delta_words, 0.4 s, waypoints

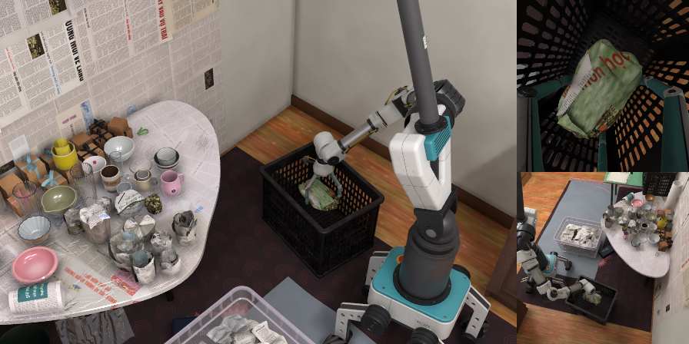R 247 2012 1867, 1 100 0, 82 0 57, 128, tips 0 -74 199, 60 34 200, -59 33 200. Base. Camera 2251, -1 71 71, 100 1 0

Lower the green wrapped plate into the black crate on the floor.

R down 84 tipaway 0 close 15t500511501i496492501m502494500 B500500500
